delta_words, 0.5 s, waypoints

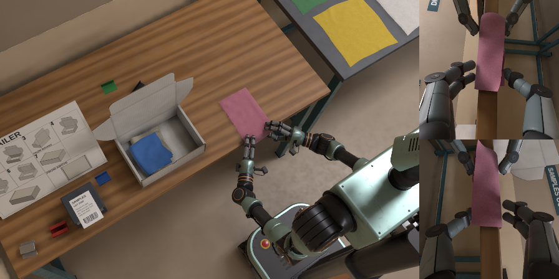R 337 1690 728, -96 5 26, -4 -100 6, 44, tips 0 -31 146, 12 30 146, -12 30 146. L 260 1691 675, 13 5 99, 3 100 -6, 44, tips 0 31 146, 12 -30 146, -12 -30 146. Base. Camera 2476, 6 93 37, 100 -6 0

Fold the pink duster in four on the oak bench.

R down 3t500500500i500500500m500500500 L left 1 down 3 away 1 open 1i500499500m500500500 B500500500
